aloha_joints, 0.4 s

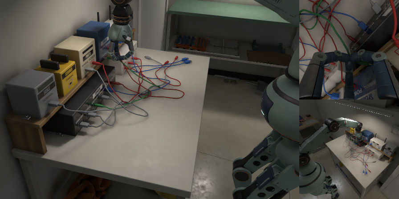R joints -1 54 56 1 61 -6, 672 13 130, 7 1 -100, 99 12 7, 0, tips 0 -7 132, 8 5 132, -6 4 132. Torso joints 307. Base. Camera 332 929 565, 18 -82 -54, -97 -25 4
[-0.015, 0.938, 0.980, 0.010, 1.061, -0.112, 0.00, 0.000, -0.007, 0.132, 0.008, 0.005, 0.132, -0.006, 0.004, 0.132, 0.307, 0.000, 0.000, 0.000]

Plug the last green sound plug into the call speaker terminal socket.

[-0.002, 0.935, 0.955, -0.006, 1.072, 0.070, 0.18, 0.000, 0.015, 0.111, -0.020, -0.011, 0.099, 0.021, -0.012, 0.099, 0.307, 0.000, 0.000, 0.000]
